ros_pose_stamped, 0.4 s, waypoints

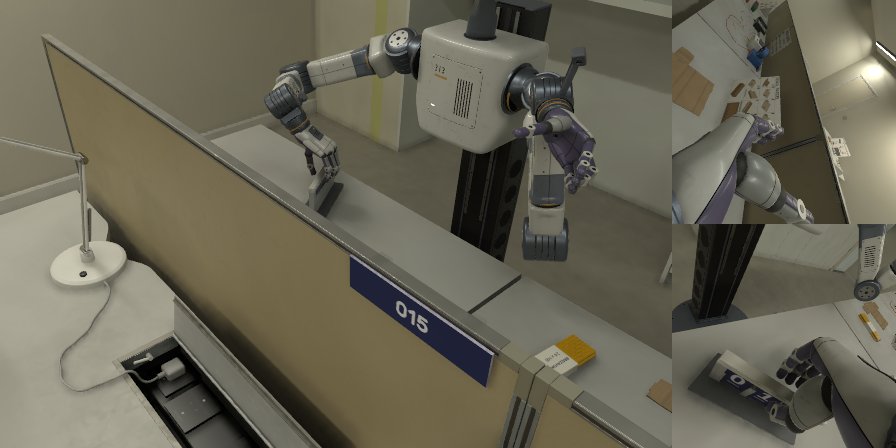R 401 -198 847, 0 -2 -100, -52 85 -2, 31, tips 15 24 124, 21 69 126, 4 69 126, -12 70 122, -28 72 109. L 488 464 1197, 100 6 2, 5 -96 26, 96, tips 15 12 123, 21 -106 124, 4 -106 125, -13 -107 122, -28 -104 102. Base. Camera 1296 855 1626, -55 -61 -57, -75 66 1
right_pose: {position: {x: 0.4007, y: -0.1980, z: 0.8470}, orientation: {x: 0.271, y: -0.962, z: 0.012, w: 0.001}}
right_gripper: {position: 0.0306}
right_thumb: {thumb_x: 0.0151, thumb_y: 0.0238, thumb_z: 0.1243}
right_index: {index_x: 0.0209, index_y: 0.0694, index_z: 0.1255}
right_middle: {middle_x: 0.0043, middle_y: 0.0694, middle_z: 0.1257}
right_ring: {ring_x: -0.0124, ring_y: 0.0700, ring_z: 0.1217}
right_little: {little_x: -0.0276, little_y: 0.0725, little_z: 0.1092}
left_pose: {position: {x: 0.4875, y: 0.4636, z: 1.1973}, orientation: {x: 0.692, y: 0.114, z: 0.710, w: 0.073}}
left_gripper: {position: 0.0960}
left_thumb: {thumb_x: 0.0150, thumb_y: 0.0120, thumb_z: 0.1231}
left_index: {index_x: 0.0211, index_y: -0.1056, index_z: 0.1242}
left_middle: {middle_x: 0.0040, middle_y: -0.1062, middle_z: 0.1253}
left_ring: {ring_x: -0.0126, ring_y: -0.1069, ring_z: 0.1215}
left_little: {little_x: -0.0282, little_y: -0.1044, little_z: 0.1022}
base: {forward: 0.0000, left: 0.0000, turn_left: 0.000}

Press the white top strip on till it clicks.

right_pose: {position: {x: 0.4006, y: -0.1981, z: 0.8469}, orientation: {x: 0.271, y: -0.962, z: 0.011, w: 0.001}}
right_gripper: {position: 0.0000}
right_thumb: {thumb_x: 0.0189, thumb_y: 0.0566, thumb_z: 0.1178}
right_index: {index_x: 0.0205, index_y: 0.0497, index_z: 0.1205}
right_middle: {middle_x: 0.0041, middle_y: 0.0498, middle_z: 0.1185}
right_ring: {ring_x: -0.0125, ring_y: 0.0699, ring_z: 0.1218}
right_little: {little_x: -0.0276, little_y: 0.0723, little_z: 0.1092}
left_pose: {position: {x: 0.4875, y: 0.4636, z: 1.1972}, orientation: {x: 0.691, y: 0.114, z: 0.710, w: 0.073}}
base: {forward: 0.0000, left: -0.0002, turn_left: 0.000}
